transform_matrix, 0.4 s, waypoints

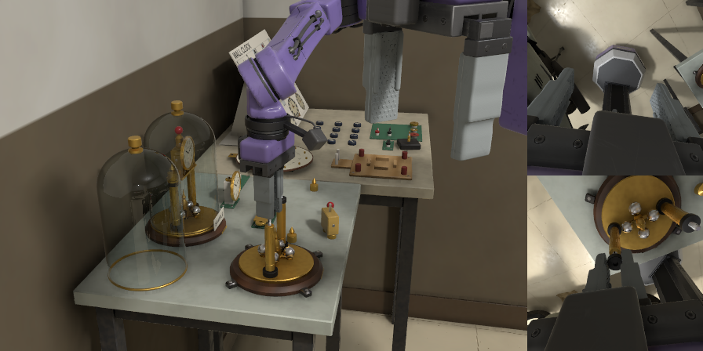R 451 -309 147, 0 0 -100, -81 -59 0, 17. L 531 125 414, 0 0 -100, 0 -100 0, 94. Base. Camera 836 473 551, -40 -84 -37, -90 44 -2
right matrix: 0.586 -0.810 0.000 0.451 -0.810 -0.586 0.000 -0.309 0.000 0.001 -1.000 0.147; gripper: 0.017
left matrix: 1.000 0.000 0.000 0.531 0.000 -1.000 0.000 0.125 0.000 0.000 -1.000 0.414; gripper: 0.094
base: 0.000 0.000 0.000

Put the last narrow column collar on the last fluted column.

right matrix: 0.586 -0.810 -0.004 0.451 -0.810 -0.586 -0.001 -0.309 -0.002 0.004 -1.000 0.135; gripper: 0.000
left matrix: 1.000 0.000 0.000 0.531 0.000 -1.000 0.001 0.125 0.000 -0.001 -1.000 0.414
